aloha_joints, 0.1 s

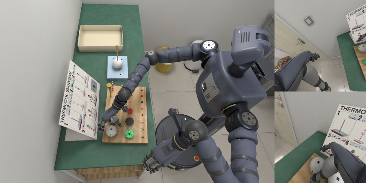R joints 72 13 -83 69 59 -42 61, 658 84 97, -8 47 -88, 99 17 0, 96, tips 15 -9 124, 23 102 126, 6 103 125, -10 40 66, -22 39 60. L joints 95 69 -64 124 72 -105 70, 462 316 349, 0 0 -100, -92 -38 0, 96, tips 15 12 123, 21 -106 124, 4 -106 125, -13 -107 122, -28 -104 102. Torso joints 691. Base. Camera 619 469 1090, -12 -53 -84, -99 11 7
[1.661, 1.196, -1.114, 2.170, 1.263, -1.830, 1.221, 1.00, 0.015, 0.012, 0.123, 0.021, -0.106, 0.124, 0.004, -0.106, 0.125, -0.013, -0.107, 0.122, -0.028, -0.104, 0.102, 1.249, 0.231, -1.452, 1.197, 1.025, -0.726, 1.072, 1.00, 0.015, -0.009, 0.124, 0.023, 0.102, 0.126, 0.006, 0.103, 0.125, -0.010, 0.040, 0.066, -0.022, 0.039, 0.060, 0.691, 0.000, 0.000, 0.000]

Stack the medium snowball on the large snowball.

[1.661, 1.196, -1.114, 2.170, 1.263, -1.830, 1.221, 1.00, 0.015, 0.012, 0.123, 0.021, -0.106, 0.124, 0.004, -0.106, 0.125, -0.013, -0.107, 0.122, -0.028, -0.104, 0.102, 1.217, 0.224, -1.457, 1.189, 0.964, -0.711, 1.123, 1.00, 0.015, -0.009, 0.124, 0.023, 0.104, 0.126, 0.006, 0.103, 0.125, -0.010, 0.040, 0.066, -0.021, 0.039, 0.060, 0.691, 0.000, 0.000, 0.000]
